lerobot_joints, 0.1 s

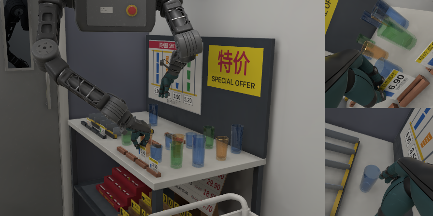R joints -58 2 17 138 32 -54 -11, 195 -284 189, -13 20 -97, 99 -2 -14, 96, tips 15 -12 123, 21 106 124, 4 106 125, -13 107 122. L joints -41 11 -98 57 -105 -62 71, -287 -55 76, 42 -3 -91, -21 97 -12, 0, tips 15 -39 124, 24 -51 125, 6 -52 125, -10 -40 60. Torso joints 645. Base. Camera -1637 226 519, 94 -26 -20, -26 -96 1
{"right_j1.pos": -58.3, "right_j2.pos": 2.3, "right_j3.pos": 16.9, "right_j4.pos": 137.6, "right_j5.pos": 32.4, "right_j6.pos": -54.2, "right_j7.pos": -10.6, "right_grip.pos": 100, "right_thumb_x.pos": 15.0, "right_thumb_y.pos": -12.0, "right_thumb_z.pos": 123.1, "right_index_x.pos": 21.1, "right_index_y.pos": 105.7, "right_index_z.pos": 124.2, "right_middle_x.pos": 4.0, "right_middle_y.pos": 106.3, "right_middle_z.pos": 125.3, "right_ring_x.pos": -12.5, "right_ring_y.pos": 106.7, "right_ring_z.pos": 121.6, "left_j1.pos": -40.5, "left_j2.pos": 11.3, "left_j3.pos": -98.0, "left_j4.pos": 56.7, "left_j5.pos": -104.8, "left_j6.pos": -61.7, "left_j7.pos": 70.9, "left_grip.pos": 0, "left_thumb_x.pos": 14.8, "left_thumb_y.pos": -39.1, "left_thumb_z.pos": 123.9, "left_index_x.pos": 24.1, "left_index_y.pos": -51.5, "left_index_z.pos": 125.3, "left_middle_x.pos": 5.6, "left_middle_y.pos": -51.7, "left_middle_z.pos": 125.0, "left_ring_x.pos": -9.8, "left_ring_y.pos": -40.3, "left_ring_z.pos": 60.4, "t1.pos": 645.4, "forward.pos": 0.0, "left.pos": 0.0, "turn_left.pos": 0.0}

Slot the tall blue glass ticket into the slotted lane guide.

{"right_j1.pos": -58.3, "right_j2.pos": 2.3, "right_j3.pos": 16.9, "right_j4.pos": 137.6, "right_j5.pos": 32.5, "right_j6.pos": -54.2, "right_j7.pos": -10.6, "right_grip.pos": 100, "right_thumb_x.pos": 14.9, "right_thumb_y.pos": -12.0, "right_thumb_z.pos": 123.1, "right_index_x.pos": 21.1, "right_index_y.pos": 105.6, "right_index_z.pos": 124.2, "right_middle_x.pos": 3.9, "right_middle_y.pos": 106.3, "right_middle_z.pos": 125.3, "right_ring_x.pos": -12.6, "right_ring_y.pos": 106.7, "right_ring_z.pos": 121.6, "left_j1.pos": -40.5, "left_j2.pos": 11.8, "left_j3.pos": -97.9, "left_j4.pos": 57.8, "left_j5.pos": -104.6, "left_j6.pos": -61.5, "left_j7.pos": 70.4, "left_grip.pos": 0, "left_thumb_x.pos": 16.0, "left_thumb_y.pos": -49.2, "left_thumb_z.pos": 120.5, "left_index_x.pos": 22.3, "left_index_y.pos": -47.1, "left_index_z.pos": 123.6, "left_middle_x.pos": 5.3, "left_middle_y.pos": -46.3, "left_middle_z.pos": 122.3, "left_ring_x.pos": -9.8, "left_ring_y.pos": -40.4, "left_ring_z.pos": 58.4, "t1.pos": 645.4, "forward.pos": 0.0, "left.pos": 0.0, "turn_left.pos": 0.0}
